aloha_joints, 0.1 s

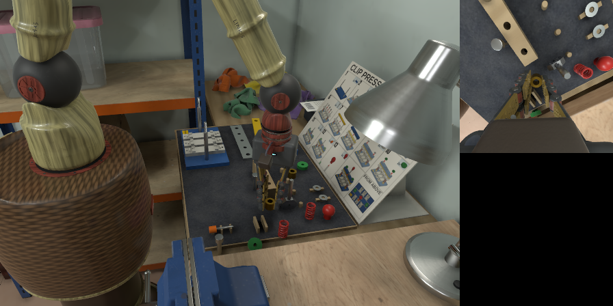R joints 15 13 36 102 0 29 -78, 501 -129 13, 0 0 -100, 89 -46 0, 21. Torso joints 249. Camera 309 -720 551, 13 83 -55, 99 -15 0
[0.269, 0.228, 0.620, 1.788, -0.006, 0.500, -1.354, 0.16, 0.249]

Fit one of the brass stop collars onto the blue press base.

[0.240, 0.137, 0.588, 1.842, -0.005, 0.571, -1.388, 0.09, 0.249]
